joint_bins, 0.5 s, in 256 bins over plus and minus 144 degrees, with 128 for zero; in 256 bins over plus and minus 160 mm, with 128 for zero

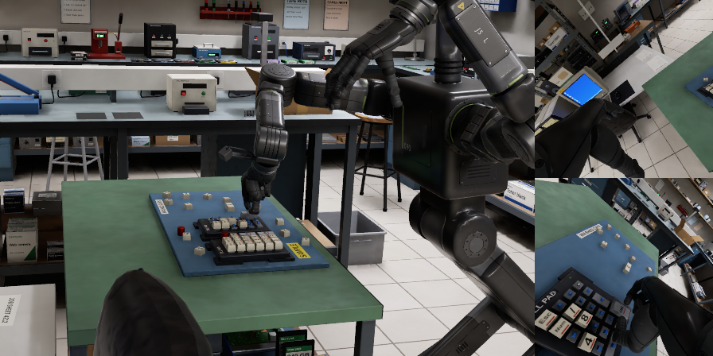R joints 101 15 -110 93 87 -107 166, 458 -113 47, 0 1 -100, -1 -100 -1, 12, tips 18 27 106, 18 65 108, 6 44 65, -10 42 57, -22 41 51. L joints 124 71 -67 90 88 -106 18, 420 443 412, 0 0 -100, -100 0 0, 96, tips 15 12 123, 21 -106 124, 4 -106 125, -13 -107 122, -28 -104 102. Torso joints 249. Base. Camera 909 1575 589, -27 -93 -25, -96 27 4

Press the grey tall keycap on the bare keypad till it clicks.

129 127 127 128 130 132 129 38 128 128 128 128 128 127 128 128 132 128 127 132 128 127 132 128 128 128 128 128 128 128 255 128 128 128 128 128 128 128 128 128 128 128 128 128 128 128 128 128 128 128
